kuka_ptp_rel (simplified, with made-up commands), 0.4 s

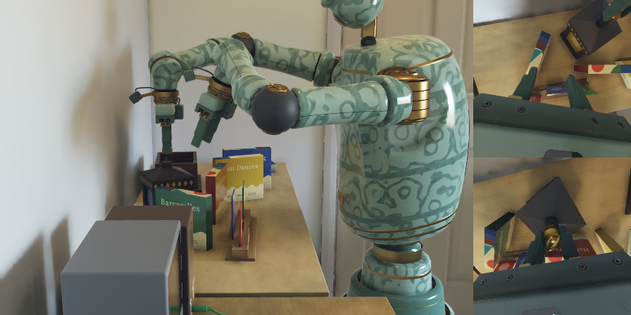R joints 118 19 -112 71 -98 96 -159, 601 -125 962, 0 1 -100, -5 -100 -1, 27. L joints 99 27 -74 111 -142 112 17, 511 47 1016, 35 -18 -92, -47 -88 -1, 51. Torso joints 256. Base. Camera 554 1551 1310, -8 -97 -22, -100 8 0

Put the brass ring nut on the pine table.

R: PTP_REL {A1 4.63, A2 15.80, A3 1.92, A4 32.27, A5 -10.85, A6 -9.74, A7 34.06}
R: GRIP(23.2)
L: PTP_REL {A1 -0.03, A2 0.02, A3 0.01, A4 -0.05, A5 0.02, A6 -0.04, A7 -0.05}
